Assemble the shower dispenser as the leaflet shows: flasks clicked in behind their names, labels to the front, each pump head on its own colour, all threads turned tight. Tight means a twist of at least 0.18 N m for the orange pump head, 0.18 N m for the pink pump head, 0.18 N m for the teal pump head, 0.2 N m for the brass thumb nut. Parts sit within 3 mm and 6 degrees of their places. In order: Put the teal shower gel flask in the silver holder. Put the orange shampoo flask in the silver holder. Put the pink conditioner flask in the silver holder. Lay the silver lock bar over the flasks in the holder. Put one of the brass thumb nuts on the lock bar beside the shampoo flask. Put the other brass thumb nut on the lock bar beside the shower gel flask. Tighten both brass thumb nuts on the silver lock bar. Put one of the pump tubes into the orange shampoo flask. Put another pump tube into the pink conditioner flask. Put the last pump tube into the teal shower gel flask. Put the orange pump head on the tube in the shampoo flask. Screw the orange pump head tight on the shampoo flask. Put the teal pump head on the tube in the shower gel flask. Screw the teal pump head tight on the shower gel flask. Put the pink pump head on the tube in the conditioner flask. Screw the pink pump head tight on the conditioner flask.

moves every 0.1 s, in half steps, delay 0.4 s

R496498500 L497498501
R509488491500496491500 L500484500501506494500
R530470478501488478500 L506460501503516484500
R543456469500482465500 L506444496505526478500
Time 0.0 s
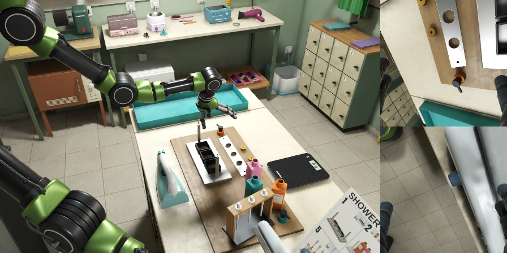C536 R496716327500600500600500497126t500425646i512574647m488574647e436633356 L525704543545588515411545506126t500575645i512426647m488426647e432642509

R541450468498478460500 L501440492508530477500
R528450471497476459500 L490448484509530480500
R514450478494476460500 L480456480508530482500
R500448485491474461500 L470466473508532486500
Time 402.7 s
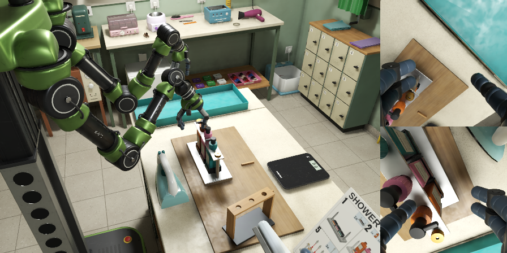C536 R498697526500600499400500509068t500457646i512542646m488542647e433686469 L484672590501600500557500582069t500544646i512457647m488457647e421682557

R510500439
R487498440
R465500449t500498500
R449500464
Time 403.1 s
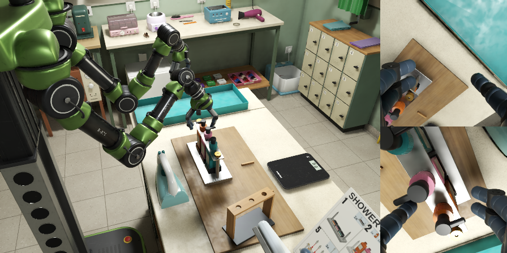C536 R507697524500600499400500508068t500457646i512542646m488542647e438684471 L484672590501600500557500582069t500544646i512457647m488457647e421682557

R442500487500500500500
R441500507t500501500
R450500532t500502500
R463500547t500503500
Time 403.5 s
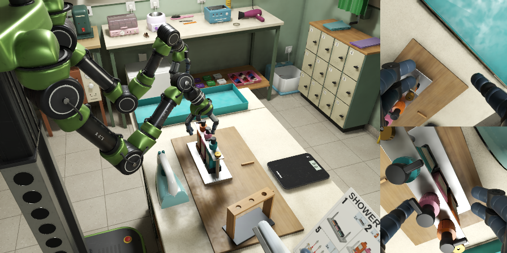C536 R505697515500600500400500508071t500454646i512542646m488542647e436687465 L484672590501600500557500582069t500544646i512457647m488457647e421682557

R485498556t500504500
R507500557
R530500548
R546500533
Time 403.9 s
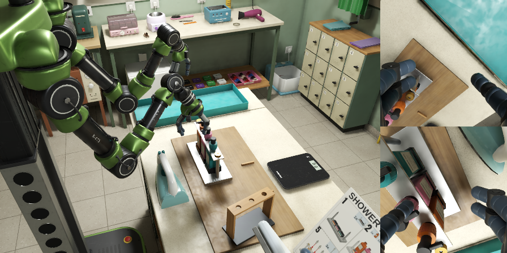C536 R496697516500600500400500508072t500453646i512542646m488542647e431689463 L484672590501600500557500582069t500544646i512457647m488457647e421682557

R555498511
R556500488
R549500466t500498500
R534500448
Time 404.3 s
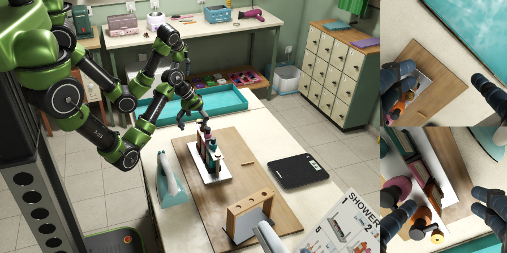C536 R498697526500600499400500508067t500458646i512542646m488542647e433686469 L484672590501600500557500582069t500544646i512457647m488457647e421682557

R512498439t500497500
R489498440
R467500447
R451500462
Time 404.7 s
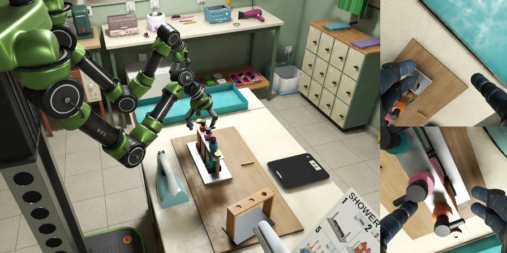C536 R507697524500600500400500508067t500458646i512542646m488542647e438684471 L484672590501600500557500582069t500544646i512457647m488457647e421682557

R442500485
R439500507
R448500529
R461500544
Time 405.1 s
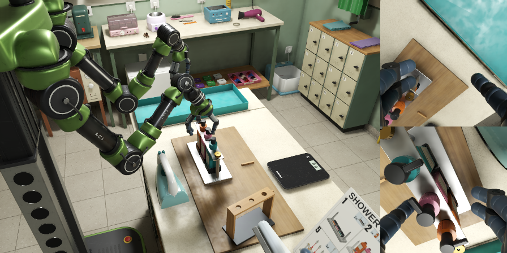C536 R505697515500600500400500508071t500455646i512542646m488542647e436687465 L484672590501600500557500582069t500544646i512457647m488457647e421682557

R486500554t500502500
R505500559t500503500
R528500549
R545498537
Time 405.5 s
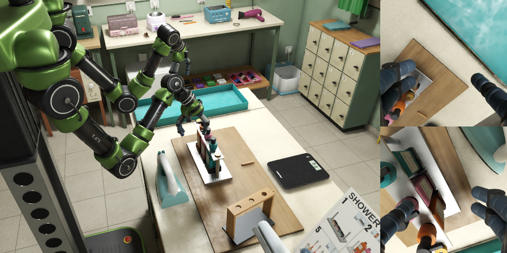C536 R496698516500600500400500508071t500454645i512542646m488542647e430689463 L484672590501600500557500582069t500544646i512457647m488457647e421682557

R555500513
R558500491
R549500466
R536498449t500498500
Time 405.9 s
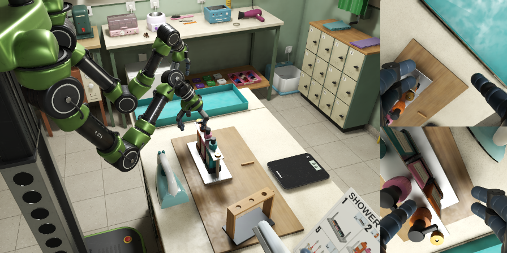C536 R497698526500600499400500508068t500457645i512542646m488542647e432686469 L484672590501600500557500582069t500544646i512457647m488457647e421682557

R514498440
R492500439t500497500
R473500447
R462500460
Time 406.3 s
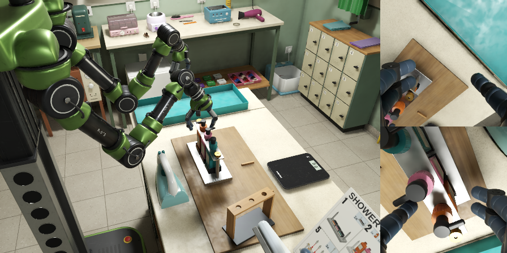C536 R507698524500600500400500508067t500458645i512542646m488542647e437684471 L484672590501600500557500582069t500544646i512457647m488457647e421682557

R463498475
R468500487
hold
R490500498t500502500
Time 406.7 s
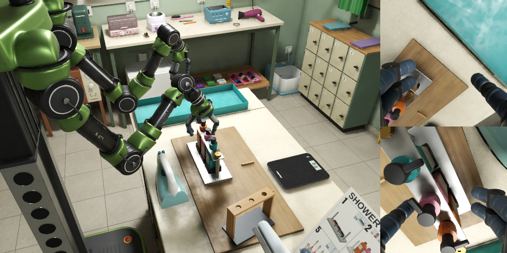C536 R506698515500600500400500508071t500455645i512542646m488542647e436687465 L484672590501600500557500582069t500544646i512457647m488457647e421682557

hold
Rt500503500
hold
hold
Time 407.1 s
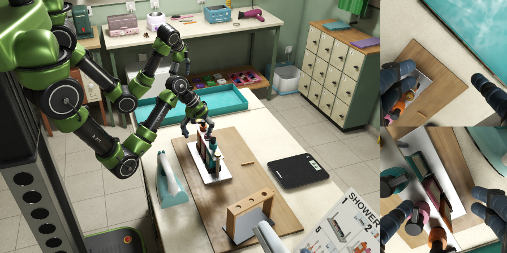C536 R501698513500600500400500508071t500454645i512542646m488542647e432689462 L484672590501600500557500582069t500544646i512457647m488457647e421682557

Rt500503500
R496498499
hold
hold
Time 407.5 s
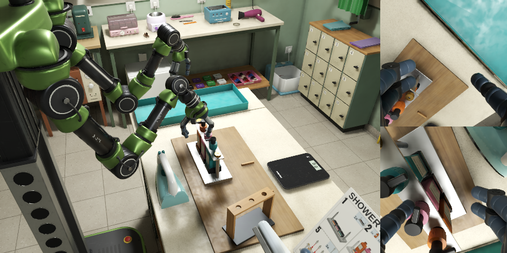C536 R501698513500600500400500508070t500455645i512542646m488542647e432689462 L484672590501600500557500582069t500544646i512457647m488457647e421682557

hold
hold
R511498496500484500500
R526498496500470498500
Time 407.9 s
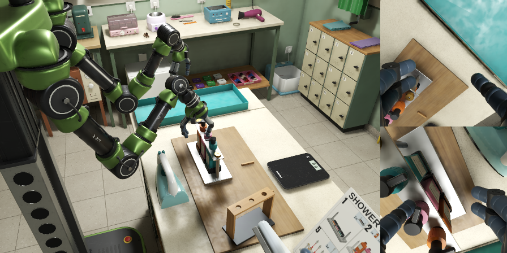C536 R501698513500600500400500508069t500456645i512542646m488542647e432689462 L484672590501600500557500582069t500544646i512457647m488457647e421682557

R538504496500458498500
R543512500500454498500t500499500
R543522510500452500500
R541526520502452500500
